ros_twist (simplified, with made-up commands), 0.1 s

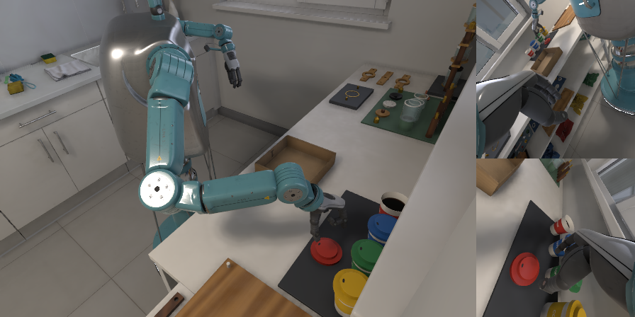R 363 -581 107, 6 -25 -97, 98 18 2, 46, tips 15 5 124, 15 89 125, 6 43 74. L 327 248 164, 0 0 -100, -18 98 0, 29, tips 15 -25 124, 21 -69 125, 4 -69 125. Base. Camera 53 -985 743, 16 76 -63, 96 -27 -7

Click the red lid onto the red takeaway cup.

right_twist: {linear: {x: -0.002, y: 0.004, z: -0.099}, angular: {x: 0.00, y: 0.00, z: 0.00}}
right_gripper: {position: 0.046}
right_thumb: {thumb_x: 0.000, thumb_y: 0.000, thumb_z: 0.000}
right_index: {index_x: 0.000, index_y: 0.000, index_z: 0.000}
right_middle: {middle_x: 0.000, middle_y: 0.000, middle_z: 0.000}
left_twist: {linear: {x: 0.000, y: 0.000, z: 0.000}, angular: {x: 0.00, y: 0.00, z: 0.00}}
left_gripper: {position: 0.030}
left_thumb: {thumb_x: 0.000, thumb_y: 0.000, thumb_z: 0.000}
left_index: {index_x: 0.000, index_y: 0.000, index_z: 0.000}
left_middle: {middle_x: 0.000, middle_y: 0.000, middle_z: 0.000}
cmd_vel: {linear: {x: 0.000, y: 0.000}, angular: {z: 0.00}}
